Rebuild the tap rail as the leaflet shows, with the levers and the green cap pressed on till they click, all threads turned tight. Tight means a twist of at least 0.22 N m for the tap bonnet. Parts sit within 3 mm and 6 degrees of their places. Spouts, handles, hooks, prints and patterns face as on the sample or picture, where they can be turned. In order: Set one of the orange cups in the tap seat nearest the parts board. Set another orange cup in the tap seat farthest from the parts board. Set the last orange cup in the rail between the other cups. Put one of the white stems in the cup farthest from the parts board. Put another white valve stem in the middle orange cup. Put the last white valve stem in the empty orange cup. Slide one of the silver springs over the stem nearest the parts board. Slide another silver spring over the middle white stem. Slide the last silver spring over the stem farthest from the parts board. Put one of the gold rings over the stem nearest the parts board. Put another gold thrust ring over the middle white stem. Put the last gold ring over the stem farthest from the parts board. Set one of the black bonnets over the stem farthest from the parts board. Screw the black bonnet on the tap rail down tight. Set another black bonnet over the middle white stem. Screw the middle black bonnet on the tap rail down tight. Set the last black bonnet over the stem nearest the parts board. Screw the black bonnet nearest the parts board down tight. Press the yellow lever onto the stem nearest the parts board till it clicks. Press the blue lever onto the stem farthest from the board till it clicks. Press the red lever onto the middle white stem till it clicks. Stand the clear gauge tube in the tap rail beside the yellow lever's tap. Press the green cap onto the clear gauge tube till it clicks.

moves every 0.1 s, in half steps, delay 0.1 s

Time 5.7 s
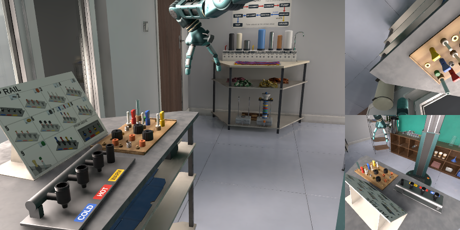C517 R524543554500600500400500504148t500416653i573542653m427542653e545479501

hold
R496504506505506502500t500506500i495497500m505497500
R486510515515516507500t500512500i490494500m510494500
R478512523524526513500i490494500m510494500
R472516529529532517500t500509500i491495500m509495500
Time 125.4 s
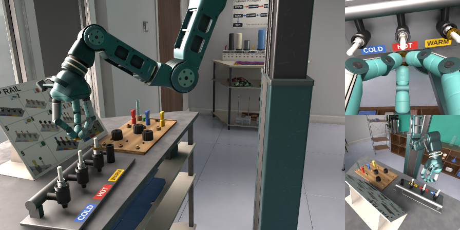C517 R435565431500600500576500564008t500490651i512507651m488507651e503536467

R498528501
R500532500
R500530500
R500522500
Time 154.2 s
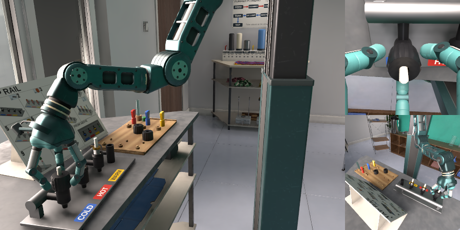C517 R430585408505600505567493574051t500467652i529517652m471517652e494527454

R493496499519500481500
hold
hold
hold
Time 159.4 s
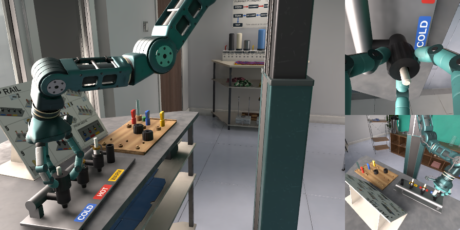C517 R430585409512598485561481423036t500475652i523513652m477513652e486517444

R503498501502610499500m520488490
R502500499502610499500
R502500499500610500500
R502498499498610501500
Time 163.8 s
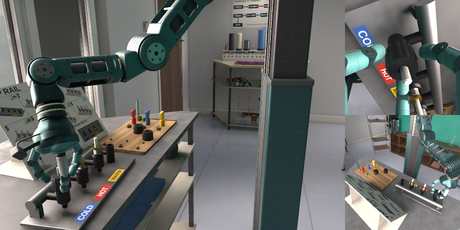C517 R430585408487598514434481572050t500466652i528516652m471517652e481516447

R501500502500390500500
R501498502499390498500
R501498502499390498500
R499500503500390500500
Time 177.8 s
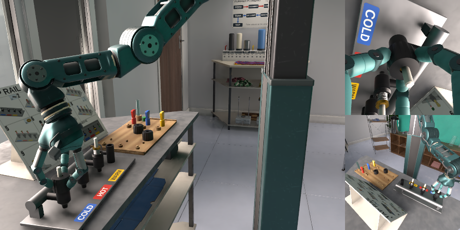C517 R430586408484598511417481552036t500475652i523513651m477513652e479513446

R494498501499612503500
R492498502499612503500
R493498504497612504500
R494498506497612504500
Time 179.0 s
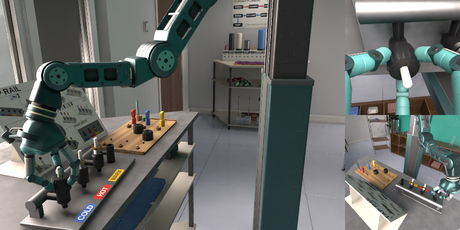C517 R429586408514598514566480573036t500475652i523513651m477514652e488522450

Rt500499500i499500500m501500500
Ri501500500m499500500
Rt500499500i501501500m499501500
Rt500499500i502501500m499501500
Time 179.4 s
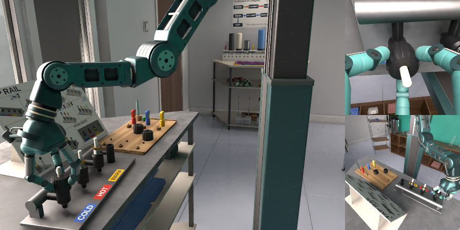C517 R429586408514598514566480572040t500472652i524514652m475515653e488522450

Rt500498500i502501500m498501500
Rt500495500i504502500m496502499
Rt500495500
hold
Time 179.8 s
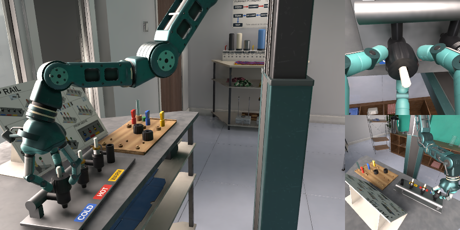C517 R429586408513598514566480572047t500468652i527516652m472516652e488522450

hold
R502500499500476500500i501501500
R502502499500432500500
R502502499500400500500
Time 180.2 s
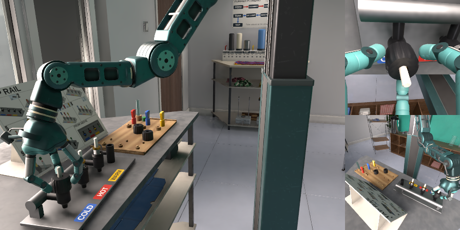C517 R430586408510598517548480586050t500467652i529516652m471517652e487521450

R502500499498390501500
R502500499497390499500
R501500502499390498500
R501500502500390500500
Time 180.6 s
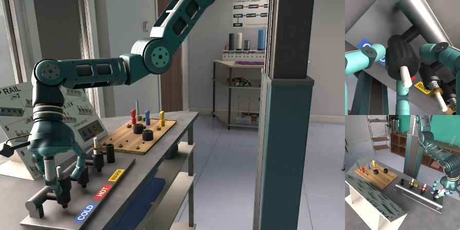C517 R430586408494598518469481593051t500467652i529517652m471517652e483518449

R501498502500390500500
R502498499500416500500t500504500i497498500m504498500
R502500499499460498500
R500500500499490498500t500504500
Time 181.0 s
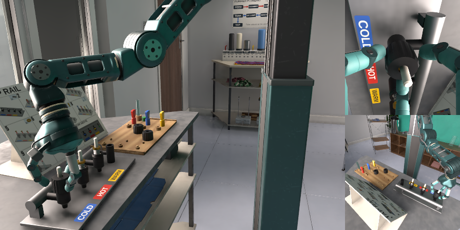C517 R430586408485598512422481560046t500469652i527516652m473516652e480514447

Rt500504500i497498500m504498500
Rt500504500i497498500m504498500
Rt500499500
Ri497498500m501500500
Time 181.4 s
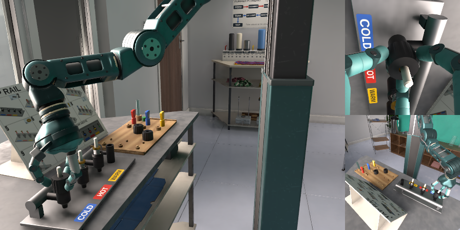C517 R430586408485598511422482559040t500471653i524514652m476514652e480514447

Rt500504499i497498499m504498499
Rt500512496i489494495m512493495
Rt500518494i482490491m519489491
R498500501501524502500t500517493i481489490m520488489
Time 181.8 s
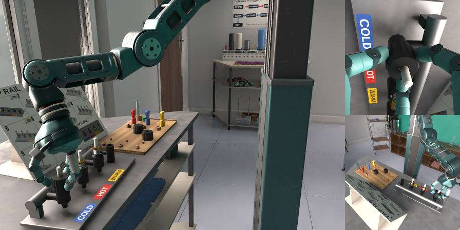C517 R430586408485598511422482560037t500472652i523513651m477513652e480514447

R497500499501568502500i481489491m520489490
R496498500501600502500
R496498500500610500500t500516494
R496498500500610500500i482490491
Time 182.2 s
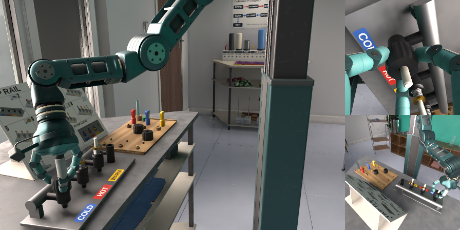C517 R430586408496598519473481594036t500473652i522513651m477513652e483518449

R496498500501612502500
R496498500501612502500
R496498502501612502500
R496498502501586502500
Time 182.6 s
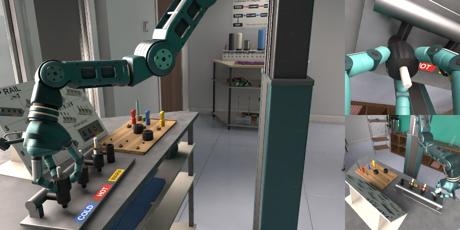C517 R430586408511598516551480584036t500473652i522513651m477513652e487521450

R497500499501544502500
hold
R501500497i485492493m522488489
hold
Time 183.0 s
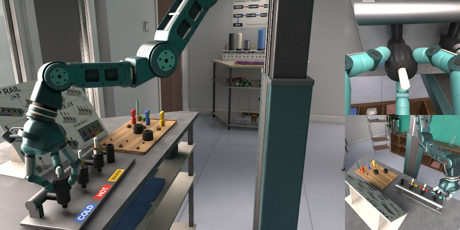C517 R429586409513598514565481573036t500474652i520512651m475515653e488522450

Rt500508497i492496497m512493495
Rt500499500i500500501m501500500
Ri501500500m499500500
R503500496500502500500t500498500i501501500m499500500
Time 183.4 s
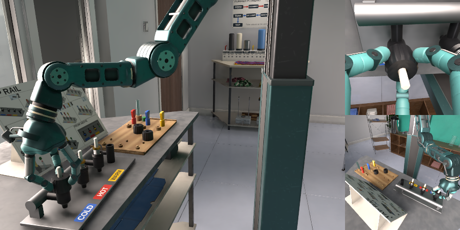C517 R429586409513598514566481573039t500472652i521512652m473516653e488522450

Rt500498500i502501499m499500499
Rt500497500i502501499m499501499
Rt500497500i503501499m498501499
Rm498501500
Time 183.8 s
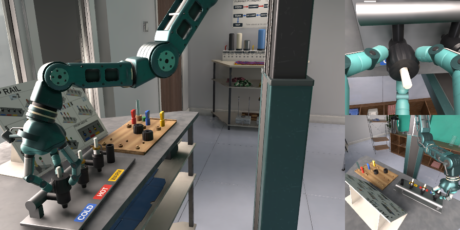C517 R429586408512598514566481573045t500470652i524514651m471517652e488522450

hold
Rt500499500i502501500
R500500500500476500500t500499500i502501501
R503502501500432500500t500498500i503502501m501500500
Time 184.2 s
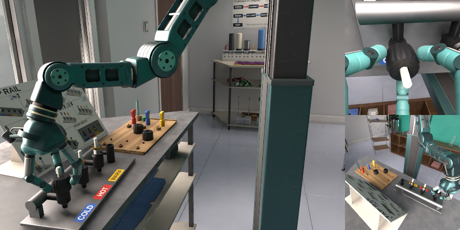C517 R429586408512598515561481577048t500468652i526515651m470517653e488522450

R503502501500402500500
R502500499499392498500i502501501
R500498500499416498500t500504501i498499501m505497500
R499498498500460500500
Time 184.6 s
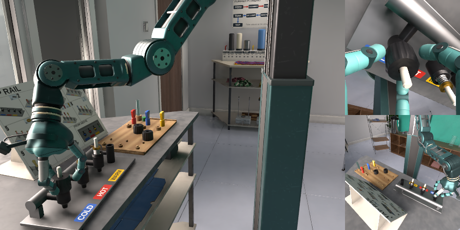C517 R430586408500598519496481598049t500467652i528516652m471516653e485519449

Ri496498500
R500500500t500506500i496498500m505497500
Rt500506500i496498500m505497500
Rt500501499i496498500m500500499
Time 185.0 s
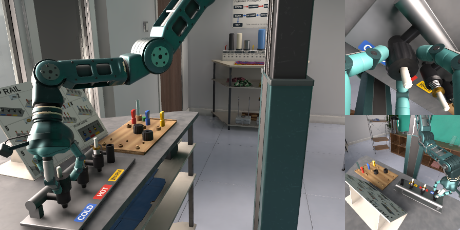C517 R430586408499598519492481598039t500472653i524514652m476514653e484519449

Rt500500499i496498500m500500499
Rt500506497i496498498m507496497
Rt500513496i490494495m515491494
Rt500516495i487492494m518489493
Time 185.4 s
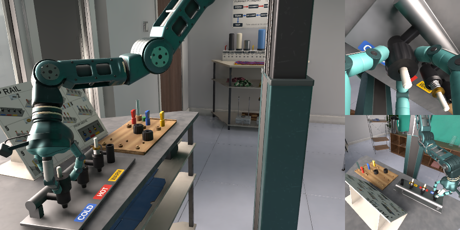C517 R430586408499598519492481598037t500473652i522513652m476514652e484519449

R498500501500524500500m517490493
R496500502500568500500
R496500502500598500500i486492493m517489492
R497500504501608502500t500516494i483490492m520488491
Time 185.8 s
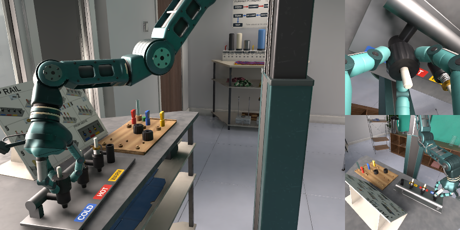C517 R429586408507598518533481592037t500474653i522513652m476514653e486521450

R496500502501586502500t500518493i481489491m522486489
R498500501501544502500i481489490m523486488
Rm523486488
R502500499500504500500i483490491m524485487
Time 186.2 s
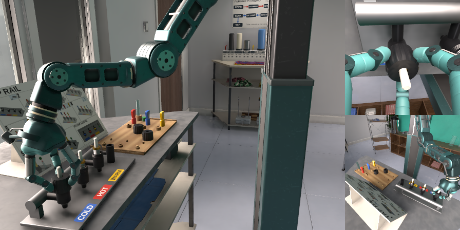C517 R429586409513598514565481573036t500474653i520512651m475515654e488522450

hold
hold
Rt500509497i491495496m513492495
Rt500499500i499500500m501500500
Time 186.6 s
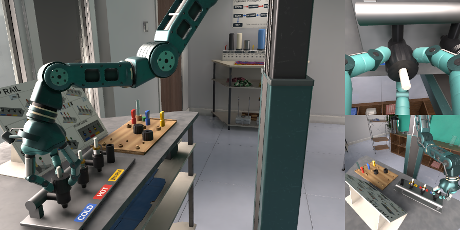C517 R429586409513598514565481574036t500474653i521512651m475515654e488522450

Ri501500500m499500500
Rt500498500i501501500m499501500
Rt500498500i502501500m499501500
Rt500498500i502501500m498501500
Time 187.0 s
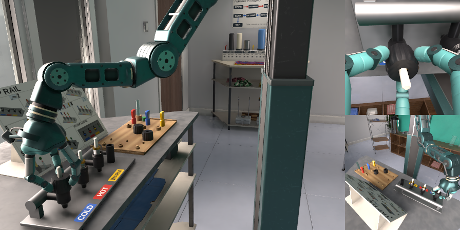C517 R429586408513598514566481573042t500471653i523513652m473516654e488522450

Rt500494500i506503500m496502499
Rt500495500i507504500m497501499
Ri505503500m499501499
hold
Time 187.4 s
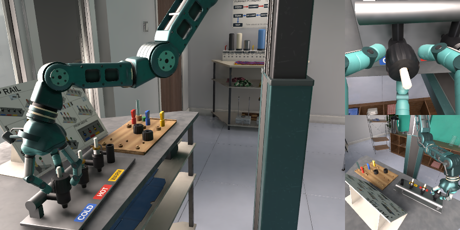C517 R429586408513598514566481573052t500466653i529517652m470517653e488522450

R500488500t500499499i501501500m499500499
R500464500
R501436502t500499500
R502410504500498500500
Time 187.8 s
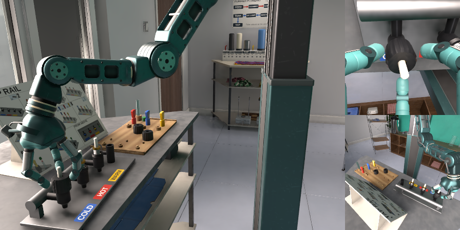C517 R429579408513598514566481573054t500465652i530517652m469518652e488522450

R504400516498496501500
R506402537496494502500
R514428565498494501500
R521462591498494501500
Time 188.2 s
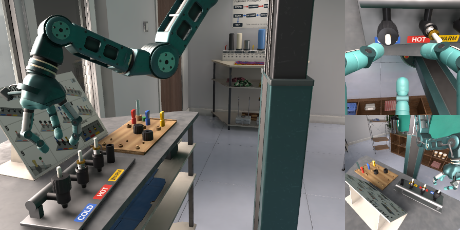C517 R431559416510599512564484576054t500465653i530517652m469518652e489524454

R525492607497494499500
R524514610497492499500
R523526608498492501500
R524532605498494501500
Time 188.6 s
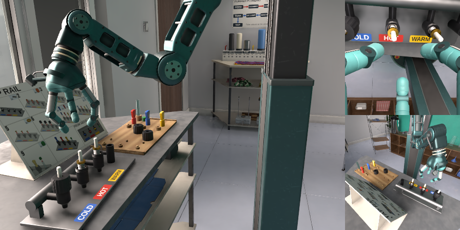C517 R436560439509599510559487579054t500465653i530517652m469518652e497532467

R523532603498494501500
R524532605498494501500
R524530605498494501500
R524530605498494501500
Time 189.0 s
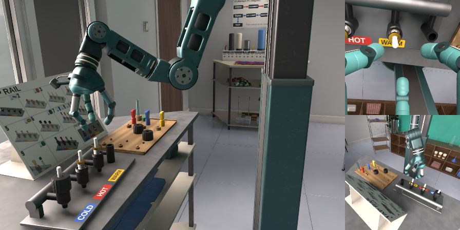C517 R441567462507599508556489582054t500465653i530517652m469518652e507536477

R524530605496492502500
R523530603496492502500
R523530603499494503500
R523530603499494503500
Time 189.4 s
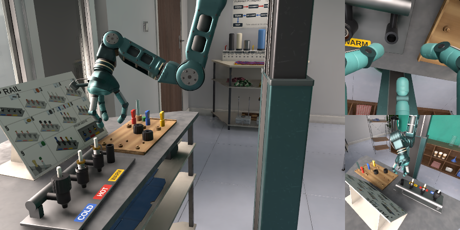C517 R447574485504600506552493585054t500465653i530517652m469518652e513538483

R524530605498494501500
R524530605498492501500
R524530605498492501500
R523530603498494501500
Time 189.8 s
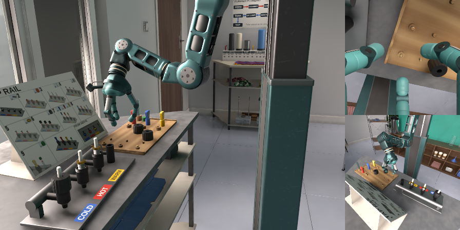C517 R452580508503600503547496588054t500465653i530517652m469518652e514538490

R523530603499494503500
R524530605499494503500
R523528603498494501500
R522528602498492501500
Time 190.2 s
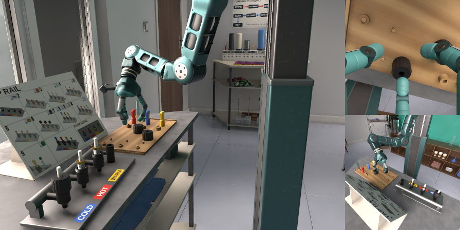C517 R457587531501600501543499590054t500465653i530517652m469518652e511535500

R520524589498494501500
R515518567500496500500
R510510540
R504504516501498502500
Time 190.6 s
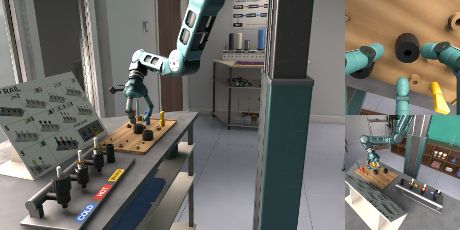C517 R461591546501600500540500592054t500465653i530517652m469518652e508531510

hold
hold
hold
hold
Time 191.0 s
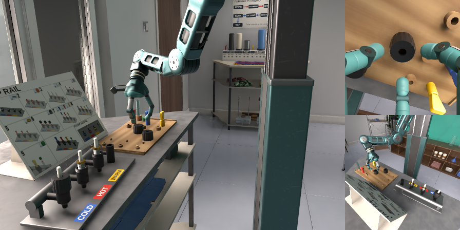C517 R461591546500600500539500592054t500465653i530517652m469518652e508531510

R500502500
R499502498
hold
hold
